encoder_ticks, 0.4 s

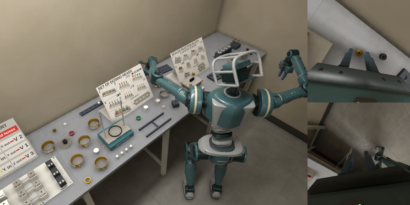R joints 104 71 -87 77 91 -106 85, 455 -504 1022, 0 0 -100, -98 -20 0, 33. L joints 91 53 -105 49 -102 70 -110, 574 593 875, 15 38 -91, 93 -35 1, 37. Torso joints 340. Base. Camera -971 407 2094, 71 5 -71, 7 -100 0
3228,2855,1058,2926,3080,838,3012,33,3088,2656,848,2605,882,2841,795,37,340,0,0,2048

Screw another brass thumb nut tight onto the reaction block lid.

3228,2856,1058,2927,3080,838,3013,33,3035,2585,849,2497,897,2841,868,37,340,0,0,2048
